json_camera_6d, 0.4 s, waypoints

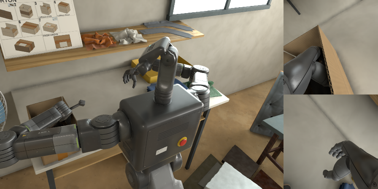R -78 -67 1529, -10 79 60, -73 -47 49, 53, tips 15 13 124, 21 81 125, 4 81 125, -12 82 122, -28 84 109. L -386 153 1240, 6 73 68, 57 53 -62, 80, tips 15 1 125, 21 -94 126, 4 -94 126, -12 -95 122, -28 -95 107. Base. Camera 1805, 10 -80 -60
{"right": {"position": [-0.078, -0.067, 1.529], "rotation": [-0.672, 0.388, -0.631, -0.734, -0.467, 0.494], "gripper": 0.053, "thumb": [0.015, 0.013, 0.124], "index": [0.021, 0.081, 0.125], "middle": [0.004, 0.081, 0.125], "ring": [-0.012, 0.082, 0.122], "little": [-0.028, 0.084, 0.109]}, "left": {"position": [-0.386, 0.153, 1.240], "rotation": [0.819, -0.424, 0.386, 0.570, 0.535, -0.623], "gripper": 0.080, "thumb": [0.015, 0.001, 0.125], "index": [0.021, -0.094, 0.126], "middle": [0.004, -0.094, 0.126], "ring": [-0.012, -0.095, 0.122], "little": [-0.028, -0.095, 0.107]}, "base": [0.000, 0.000, 0.000]}

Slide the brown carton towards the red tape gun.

{"right": {"position": [-0.078, -0.067, 1.529], "rotation": [-0.671, 0.388, -0.632, -0.734, -0.466, 0.494], "gripper": 0.053, "thumb": [0.014, 0.013, 0.124], "index": [0.021, 0.081, 0.125], "middle": [0.004, 0.081, 0.125], "ring": [-0.012, 0.082, 0.122], "little": [-0.028, 0.084, 0.109]}, "left": {"position": [-0.364, 0.146, 1.254], "rotation": [0.820, -0.423, 0.386, 0.570, 0.535, -0.624], "gripper": 0.081, "thumb": [0.015, 0.001, 0.125], "index": [0.021, -0.094, 0.126], "middle": [0.004, -0.095, 0.126], "ring": [-0.012, -0.095, 0.122], "little": [-0.028, -0.096, 0.107]}, "base": [0.000, 0.000, 0.000]}
